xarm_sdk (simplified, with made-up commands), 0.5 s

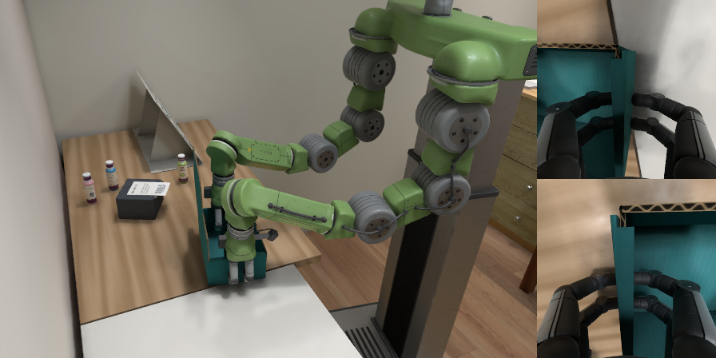R 529 -96 13, 5 0 -100, 2 100 0, 5, tips 18 -10 128, 18 11 128, -18 11 129, -18 -11 128. L 527 121 27, 3 -18 -98, 2 98 -18, 14, tips 18 13 127, 18 -17 129, -18 -17 129, -18 12 127. Base. Camera 672 935 773, -23 -84 -50, -97 25 2
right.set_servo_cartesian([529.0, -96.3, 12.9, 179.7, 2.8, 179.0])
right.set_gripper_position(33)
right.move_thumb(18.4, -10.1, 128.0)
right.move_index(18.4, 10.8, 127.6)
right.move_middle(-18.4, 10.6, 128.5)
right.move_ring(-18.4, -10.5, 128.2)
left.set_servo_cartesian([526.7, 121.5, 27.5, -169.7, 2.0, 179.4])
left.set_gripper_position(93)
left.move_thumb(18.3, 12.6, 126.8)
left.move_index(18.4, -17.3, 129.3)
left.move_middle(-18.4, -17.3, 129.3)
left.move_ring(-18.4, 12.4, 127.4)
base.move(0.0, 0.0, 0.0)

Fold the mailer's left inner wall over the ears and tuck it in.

right.set_servo_cartesian([528.2, -97.0, 1.5, 179.9, 2.2, 179.0])
right.set_gripper_position(0)
right.move_thumb(18.4, 1.4, 121.3)
right.move_index(18.4, -6.2, 116.7)
right.move_middle(-18.4, -8.5, 116.6)
right.move_ring(-18.4, 7.9, 116.2)
left.set_servo_cartesian([528.3, 120.7, 29.1, -160.0, 2.1, 179.0])
left.set_gripper_position(0)
left.move_thumb(18.3, -0.9, 122.2)
left.move_index(18.4, 7.5, 115.4)
left.move_middle(-18.4, 7.8, 115.3)
left.move_ring(-18.4, -10.9, 114.7)
base.move(0.0, -0.1, 0.0)
